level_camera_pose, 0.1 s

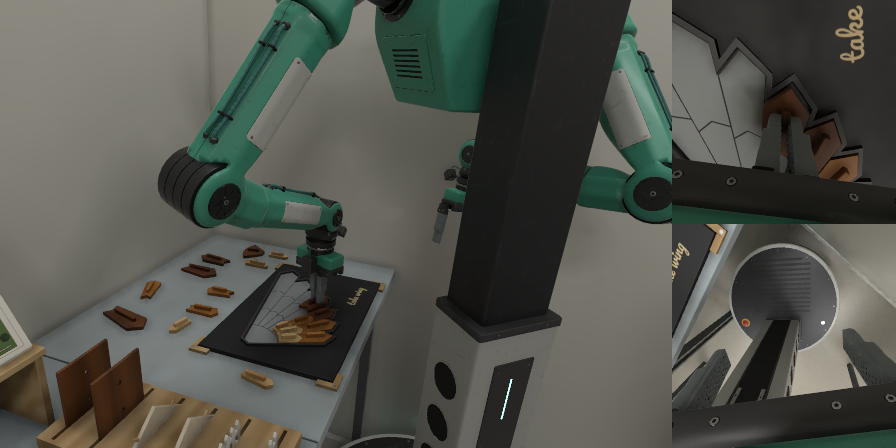R 322 382 996, -13 99 -8, 86 16 48, 110. L -10 522 915, 0 100 -1, 75 0 -67, 7. Base. Camera 561, 2 34 94, 100 -7 0
R580595499487599492586516548110 L498630479500600499575500433007 B500500500

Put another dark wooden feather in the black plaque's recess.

L498631479500600499575500433006
